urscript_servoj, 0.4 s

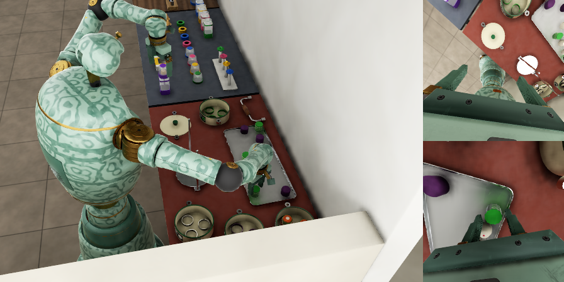R joints 88 68 -107 89 -115 75 -88, 460 -446 825, 0 0 -100, -100 0 0, 49. L joints 129 28 -94 106 -98 114 -140, 403 86 1166, 0 0 -100, 0 -100 0, 110. Torso joints 316. Base. Camera -378 -1070 2134, 48 51 -71, 74 -67 2
servoj([1.5393, 1.1817, -1.8718, 1.5590, -2.0021, 1.3051, -1.5364]) # right
rq_move(140) # right
servoj([2.2557, 0.4868, -1.6334, 1.8484, -1.7099, 1.9866, -2.4349]) # left
rq_move(0) # left
set_torso([0.316])
set_base([0.000, 0.000, 0.0000])

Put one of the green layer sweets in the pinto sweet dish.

servoj([1.5057, 1.1644, -1.8705, 1.5344, -1.9948, 1.2701, -1.5247]) # right
rq_move(154) # right
